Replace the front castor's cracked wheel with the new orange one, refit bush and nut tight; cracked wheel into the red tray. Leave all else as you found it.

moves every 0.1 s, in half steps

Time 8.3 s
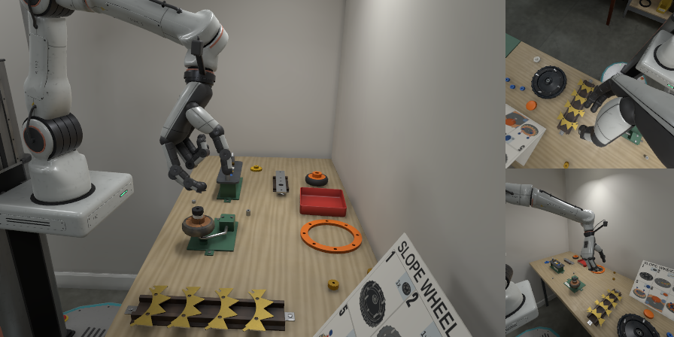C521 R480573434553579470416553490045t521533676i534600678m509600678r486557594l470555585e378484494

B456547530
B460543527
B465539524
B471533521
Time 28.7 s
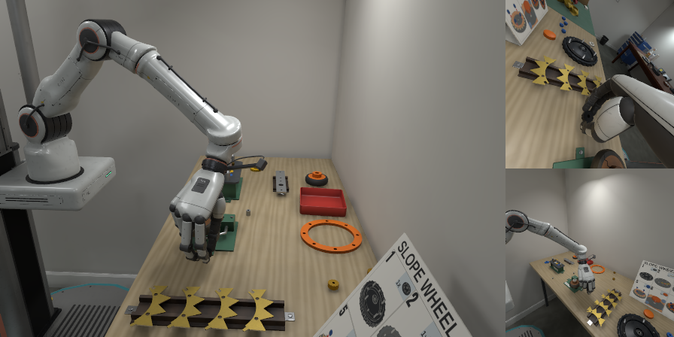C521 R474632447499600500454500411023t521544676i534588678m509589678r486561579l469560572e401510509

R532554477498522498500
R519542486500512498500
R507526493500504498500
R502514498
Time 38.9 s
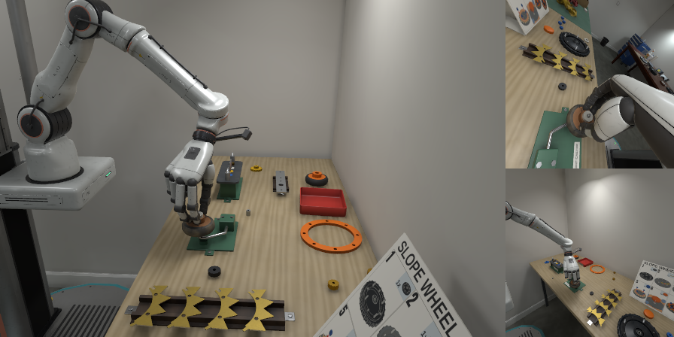C521 R464621477500600500460500409029t521541677i534592678m509592678r486557593l470555584e389498523

Rt501512497i499495498m499496498r500500496
Rt501510497r500500496l501501496
Rt501511497i499492498m500494498r500500496l501501497
Rt501511497r500500496l501501497
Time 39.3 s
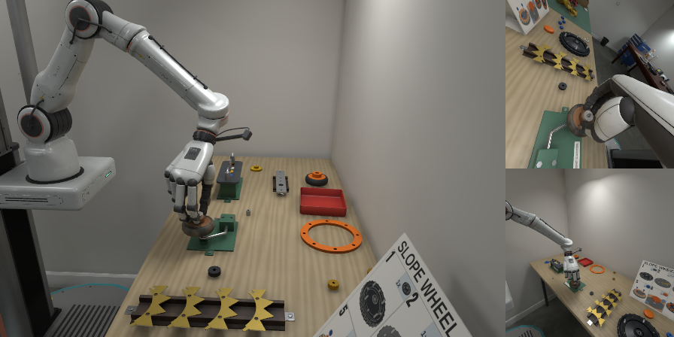C521 R464621477500600500460500408027t522543676i534592678m508591677r486557588l470557579e389498523

R498496498r500501496l500501497
R498492500r500501496l500501497
R498490500
R498490500t501512497r499501496l500501497
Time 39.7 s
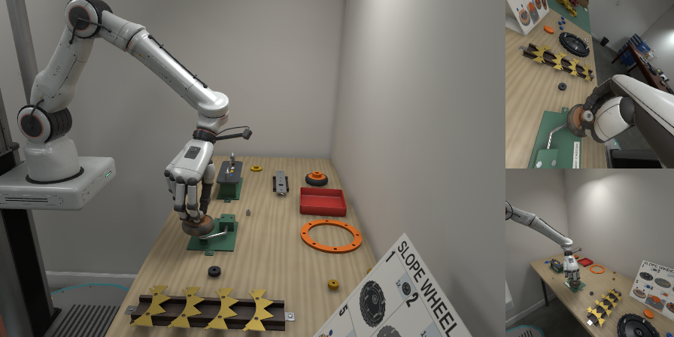C521 R464620477500600500460500408026t521543676i534591678m509591677r486558583l470558575e389497523

R498486500
R498478500
R498468500r500502499
R498460500
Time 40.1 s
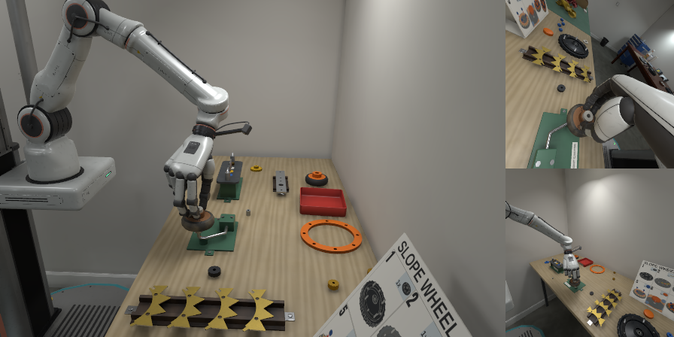C521 R464616477500600500460500408026t521543676i534591678m509591677r486559580l469559573e387496524

R498464500
R498474500r499502499l500500499
R498488498
hold
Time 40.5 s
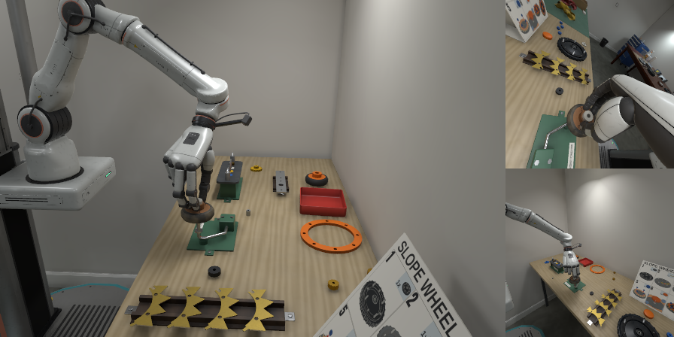C521 R464611477500600500460500409026t521543676i534591678m509591677r485561579l469559572e384495524

hold
R496498500
Rt501509498i499495499m500496499
Rt500503500i500498500m500499500
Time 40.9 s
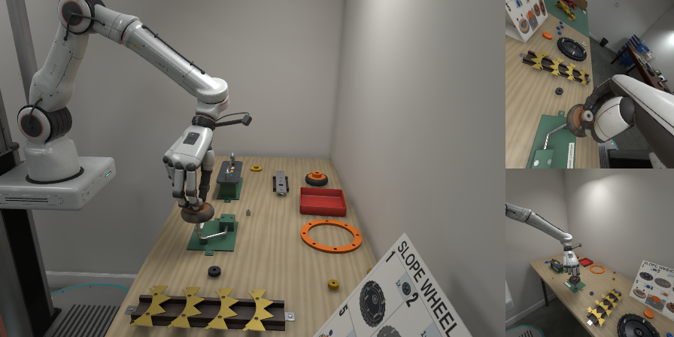C521 R464611477500600500460500409027t521543676i534591678m509591677r485561579l469559572e384495524

Rt500499500i500501500m500501500
Rt500499500i500501500
Rt500499500i500502500m500502500
Rt500497500i500503500m500503500r500499501l500499501
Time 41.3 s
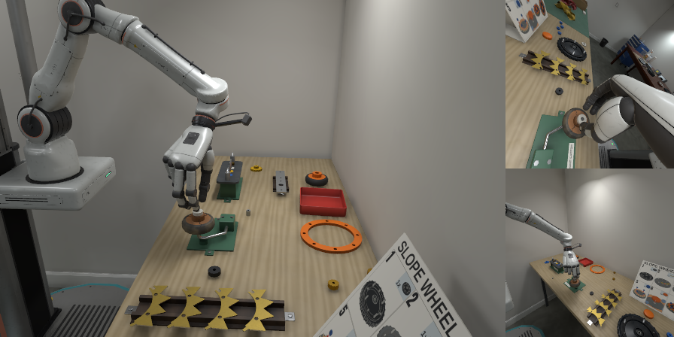C521 R464611477500600500460500408030t521541677i534592678m509592678r485561579l469559572e384495524

Rt500496500i500504500m500504500r500497504l501498505
R498500500t500496500r501495507
R498504500m500502500r500498508l501498508
R498508500r500499505l501499505
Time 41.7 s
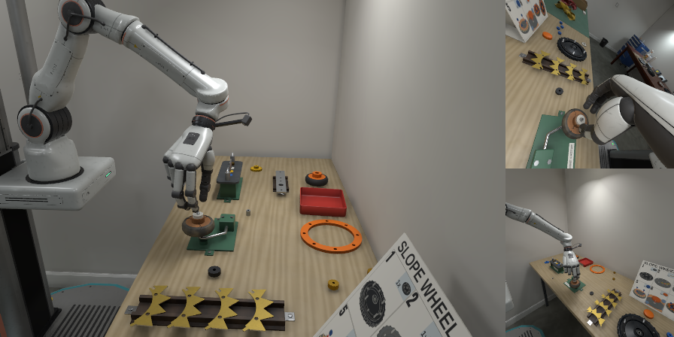C521 R464611477500600500460500408038t521537677i534596678m509596678r486557587l469557578e384495524

R498510500r500500503l500500504
R498510500r500500503l501500502
R498508500r500500503l501500502
Rr500500503l501500502
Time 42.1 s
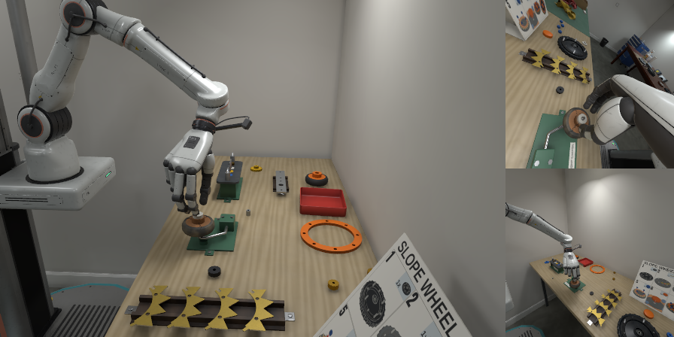C521 R464614477499600500460500408038t521536677i534596678m509597678r486557591l470556583e386495524

Rr500500503l500500502
Rr500500502
Rl500499501
R498500500
R498514500
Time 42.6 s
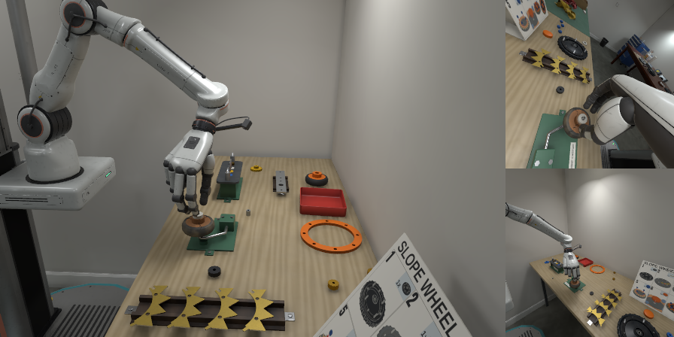C521 R464614477500600500460500409038t521536677i534596678m509597678r486557594l469555585e386495524

R498528500
R498530500500498498500
R498520500
R496510500
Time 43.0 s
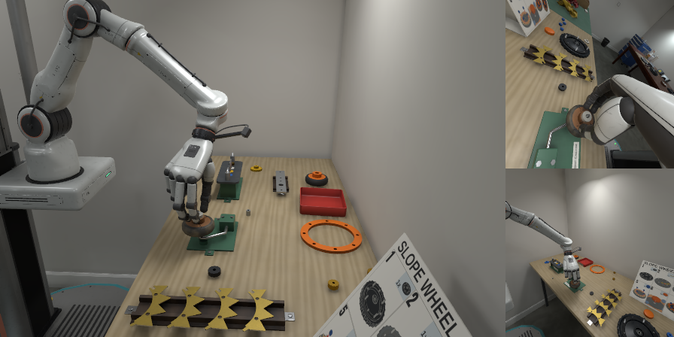C521 R464620477500600500460500408038t521536677i534596678m509597678r486557594l469555585e388497524

hold
hold
hold
Rt500506500i500494500m500495500
R498500500t500511500i500488500m500489500
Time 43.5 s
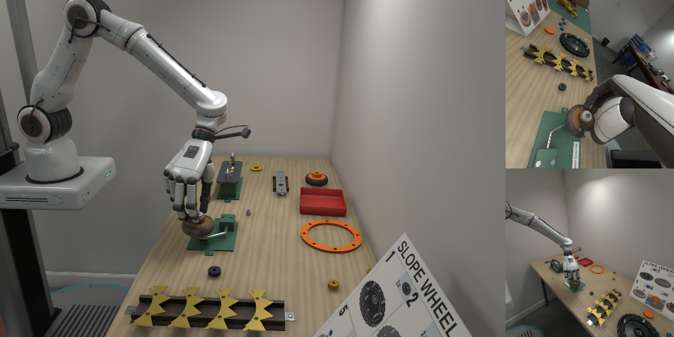C521 R464620477500600500460500408036t521538677i534595678m509595678r486557594l469555585e388497524

Rt500512500i499488500m500488500
Rt500501499i499500499m500501499l501500499
Rt501504498i499499498m500502498r500501497l501501497
Rr500500496l501501496
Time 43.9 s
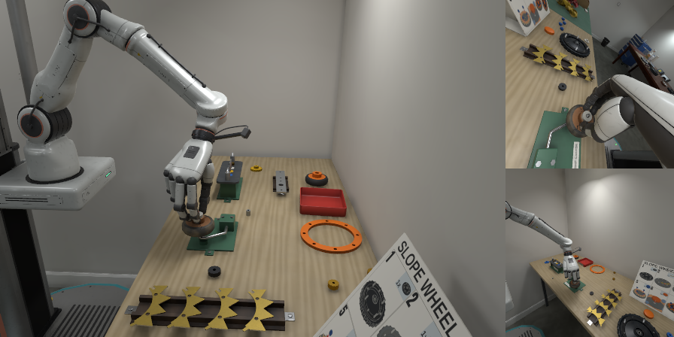C521 R464620477500600500460500408026t521543676i534591678m509591677r486557592l470556583e388497524

Rt501507499i499494499m500497500r500500496l501500496
Rm500496500r500501496l500501497
hold
Rr500501497l500501498
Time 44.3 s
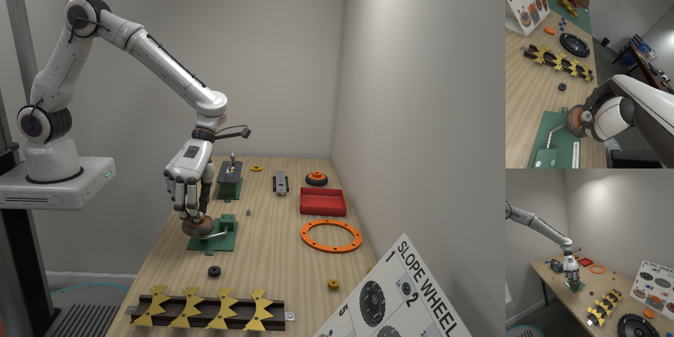C521 R464620477500600500460500408025t521543677i534590678m509590677r486558588l470557579e388497524

R498498500
R498496500
R498492500
R498490500
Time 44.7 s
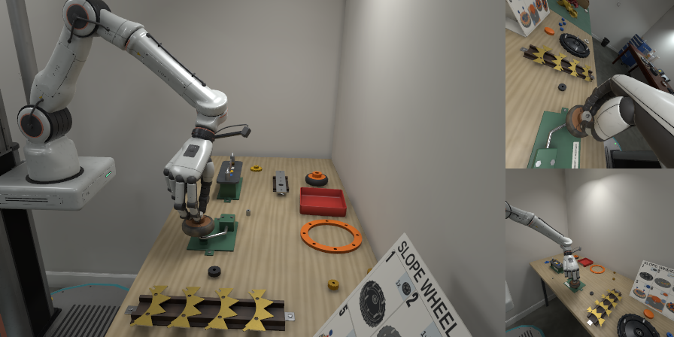C521 R464619477500600500460500408021t521546676i533588678m509588677r486558586l470557578e387497524

R498488500t500505499
R498482500t500506498i500496499m500498499
R498470500t500507498m500497499r499501498l500500499
R498464500t501507498i499495499r499501497l500501498
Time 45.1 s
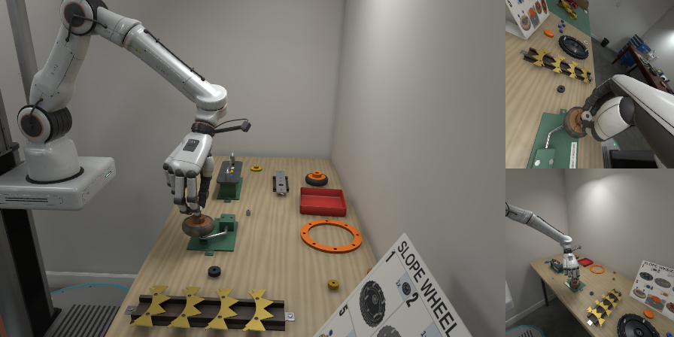C521 R464614478501600500460500408019t521547676i534588678m509588677r486559585l469557577e386495524

R498468500t501508498i499494499m499496499l500501497
R496480500t501506499i499495499m499497500r500501497l501501497
R498490500r500501497l501501497
Rm500498499r500501497l500501498
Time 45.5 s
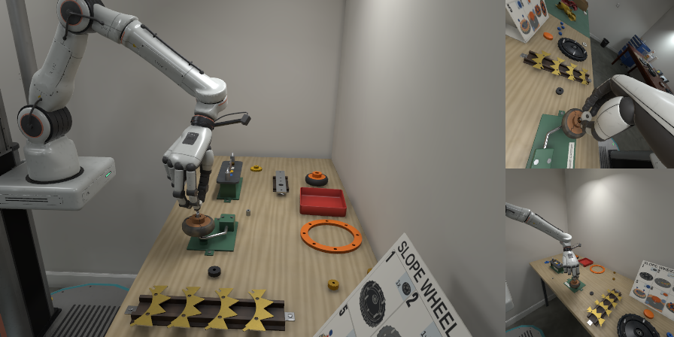C521 R464611478500600500460500408019t521546676i534587678m508587678r486559581l469559574e384494524

Rt501508498i499495499m500497499r500502498
hold
R498498496500502500500
R497496486500504500500
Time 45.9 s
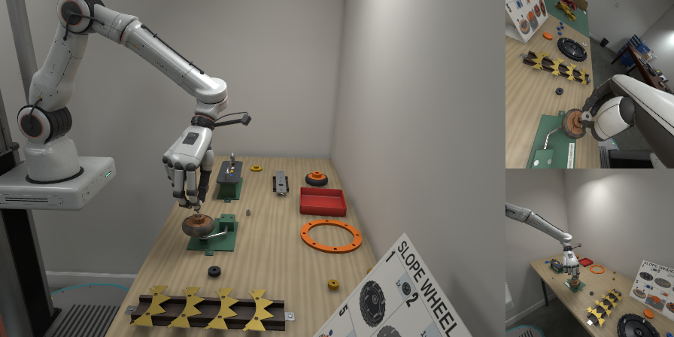C521 R464611477500600500460500409019t521546676i534587678m508587678r486561580l469559573e384494524

R495494474500506500500
R493500450500508500500
R491510431500512500500
R489528417500516500500
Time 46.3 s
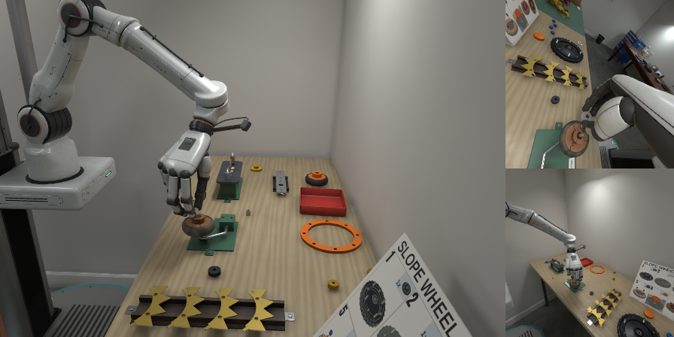C521 R463612465500600500453500412019t521546676i534587679m508587678r486561580l469559573e386496520

R489544415500518500500t500509498i499494498m500497499r499500499l501500499
R490566423500514500500t501511498i499493498m500496499
R492580439498510498500t501512497m500495498
R494584460498508498500
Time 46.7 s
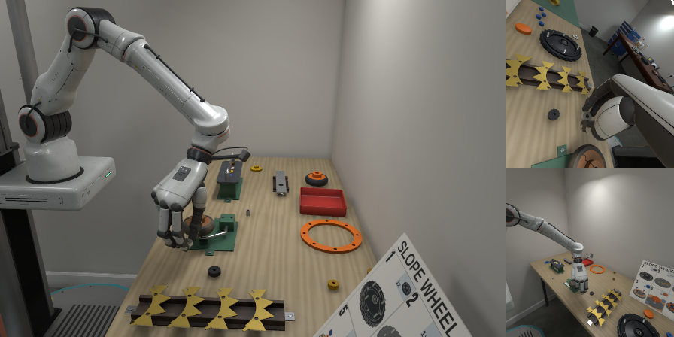C521 R461627450500600501444501417018t521547677i534587678m508587678r485561579l469559572e394503511

R496576478
R497558490498502500500
R498540498
R500522502
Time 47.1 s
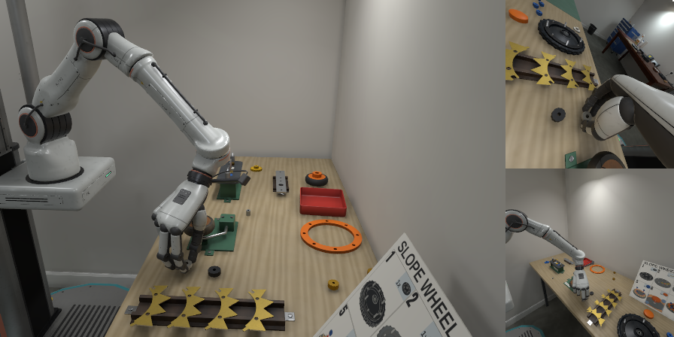C521 R461639448499600501443500418018t521547677i534587678m508587678r485561579l469559572e400510508

R498510502t501507498i499495498m500498499
R498504500
R498502500t501509497m500497499
Rt501511497i499494499
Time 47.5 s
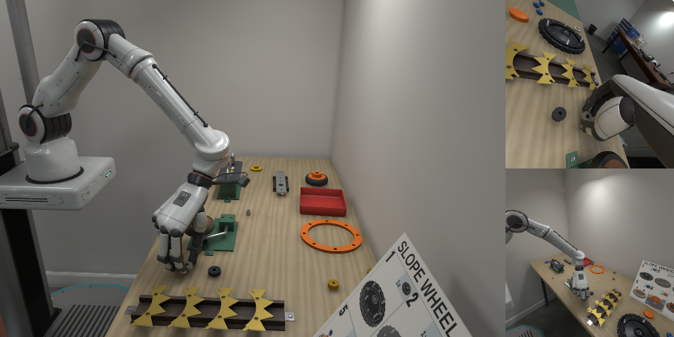C521 R461640448500600500443500418019t520546676i534586678m509586677r485561579l469559572e400511508

Rt501512497
Rt501509498i499495499
Rt500503499i500498499m500499499l500500501
Rt500499500i500500499m500501500l500500501
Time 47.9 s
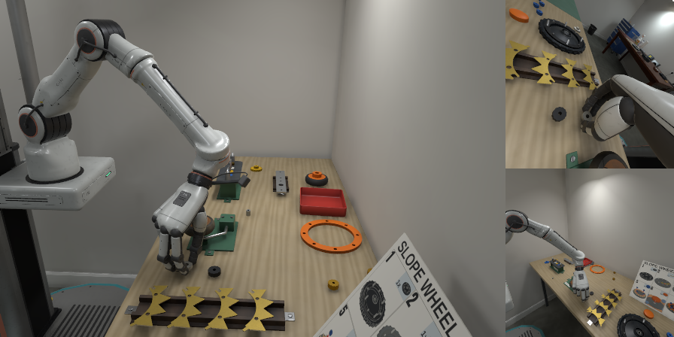C521 R461640448500600500443500418020t520546676i534587678m509587677r485561579l468559572e400511508

R498504500t500499500i500501500l501500500
Rt500498500i500502500m500502500l501500499
Rt500498500i500503500m500503500
R498494502t501494500i500506500m500506500r500499502l500499502
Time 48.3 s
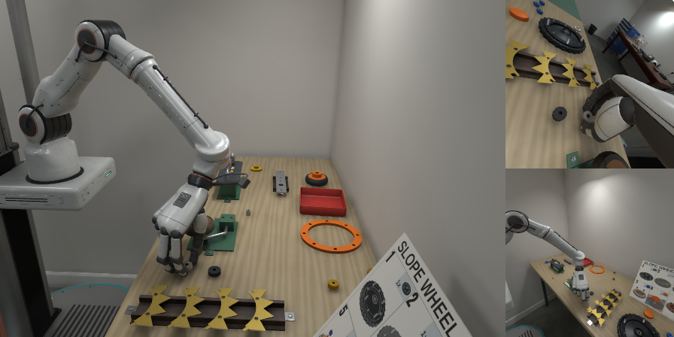C521 R461640448500600500443500418025t520543676i534590678m509590677r485561579l469559572e401511507

R498486502t501489500i500511500m500511501
R498474500t501491500r501498509l501497507
R498450500r500498506l501499504
R498432500l501498507
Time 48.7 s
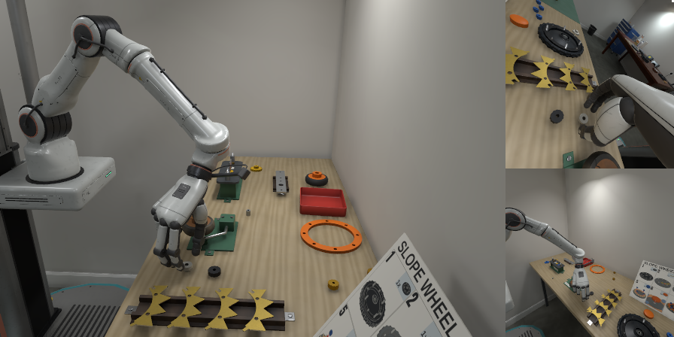C521 R461635448500600500443500418045t521534676i534600678m509600678r486558587l469557578e398508508

R498436502r500500503l501499506
R498452500r500500503
R498474500500500500500r500500503
Rr500500503l501500501
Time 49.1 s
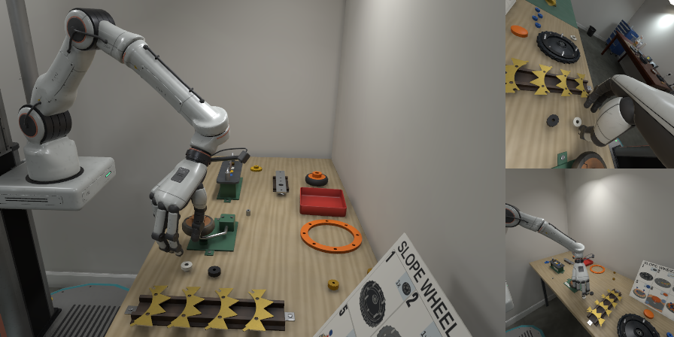C521 R461624448500600500443500418045t521533676i534600678m509600678r486558590l469556584e394504510

Rr500500503
hold
Rr500499502
Rt500495501i499507502m500495497
Rt500480503i496523503m499476481
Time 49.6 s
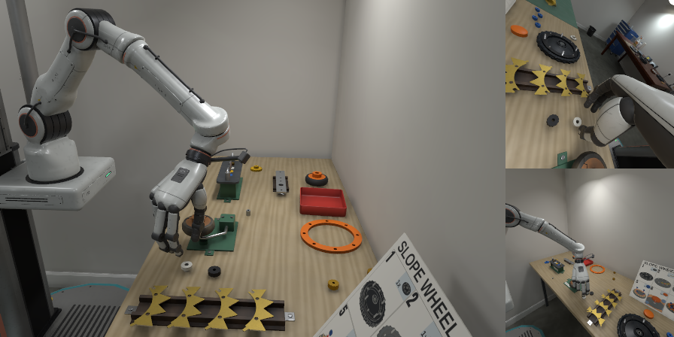C521 R461624448500600500443500418047t521532677i534602679m509599677r486557594l470556584e394504510

Rt501468502i494532502m499467457
Rt501465499i490536497m500471439
Rt500471496i492525495
Ri495513496
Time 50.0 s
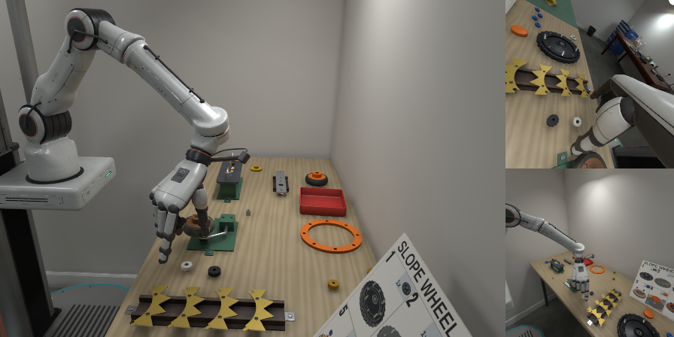C521 R461624448500600500443500418090t522492677i523644678m508561614r486557594l470556584e394504510

Rm501500492
Rm501501495
R498496502t500507501i499497501
R496486504498502496500t500513502i499492502
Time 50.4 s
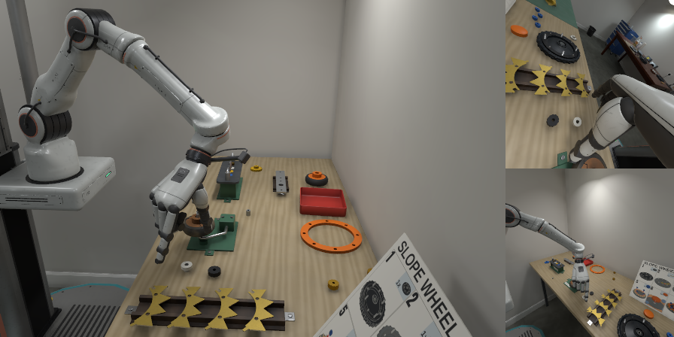C521 R461624448500600500443500418099t521485675i522648676m509562606r486557594l470556584e394504510

R495474511493502491500t500515501i500489502
R494456523486504485500t500512500i500489501
R492444539482504480500t500510500i500489500
R490440559479502474500t500511500i500490500
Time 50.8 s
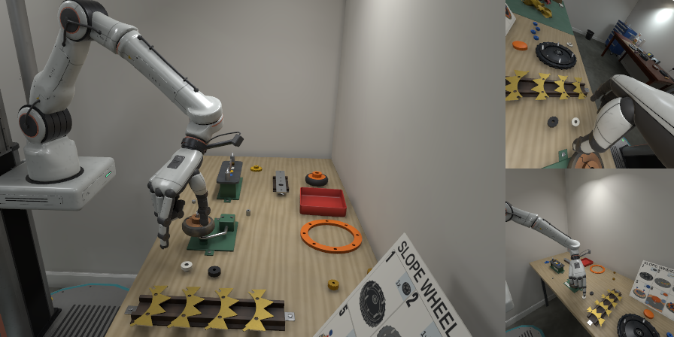C521 R461616452510599491441499419071t521504677i521632679m509562606r486557594l470556584e387497516

R486446576477502470500t500512500i500491500
R485462588477500468500t500510500i500490500
R486482592479498470500t500509500i500491500
R487500586483498472500t500509500i500491500
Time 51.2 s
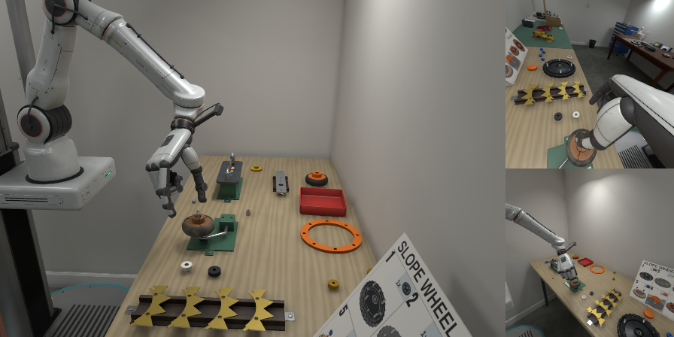C521 R459607469533591474441498419051t522518677i521619679m509562606r486557594l470556584e373489527

R490512575485498473500t500509500i500490500
R494516553490498481500t500509500i500489500
R495516533495500488500t500509500i500488500
R495510513497500494500t500502499i500495499m500500499r500500499
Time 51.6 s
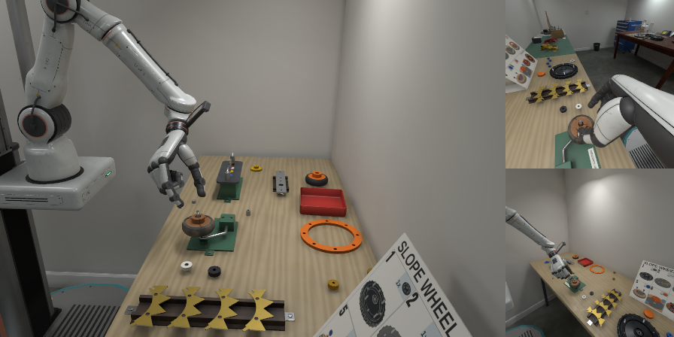C521 R458610481546582466442500419033t521529677i522606679m509562606r486557594l470556584e371488531

R498502502t501516497i502482497m500500496r500501497l500500498
Rt500502500i500496500m499500500r500501500l500500501
Rt500508499i500491499m500500499r500500499l500500499
R498502498t499495501i498505501m500500502r500500502l500500501
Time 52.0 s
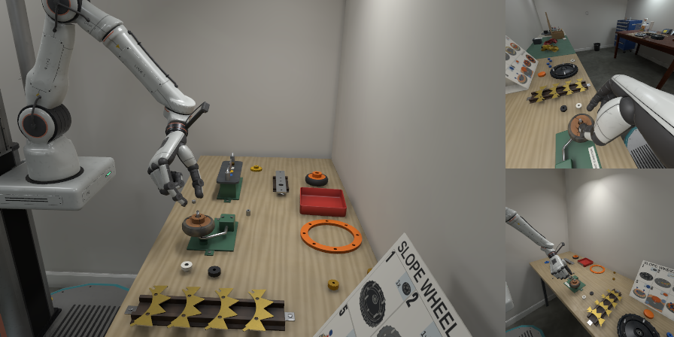C521 R458610481547582466442500419020t522537676i522596678m509562604r486557593l470556584e371488532

R502510496r500500501
R507520491
R515532486i500502500
R517542486l501500500
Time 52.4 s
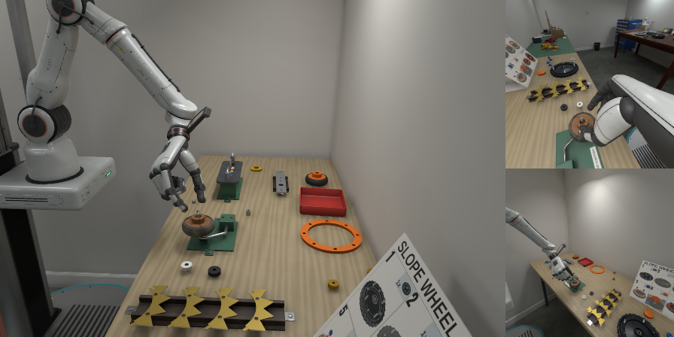C521 R460614480547582466442500419025t521534676i521599678m509562605r486557594l469556584e375490531

R515542486
R509534491502500500500
R505522493
R502514496
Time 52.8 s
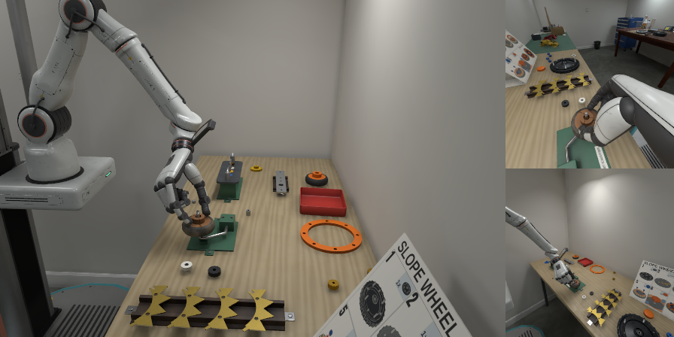C521 R463622478547582467442500419026t522533676i522600678m509562605r486557594l470556585e382493530

hold
R500508500t500501500
Rt500506499i500495499m500500498r500500498l500500499
Rt500511498i501490498m500499495r500500496l500500496
Rt500518496i501483496r500500496l501500496
